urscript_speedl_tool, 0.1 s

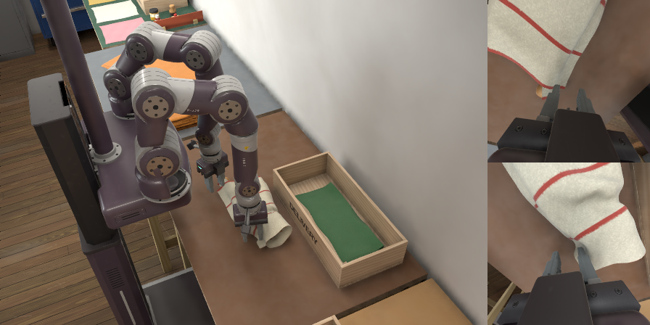R -40 1075 883, 2 100 0, 100 -2 8, 35. L -161 1071 1104, 0 100 0, -77 0 -64, 35. Base. Camera 1923, -4 66 75, 100 6 0

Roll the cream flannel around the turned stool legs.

speedl(in_tool([-0.004, 0.011, -0.018, -0.02, 0.04, 0.95]), a=5) # right
rq_move(160) # right
speedl(in_tool([0.008, 0.001, -0.021, 0.00, 0.00, -0.99]), a=5) # left
rq_move(160) # left
set_base([0.000, 0.000, 0.00])
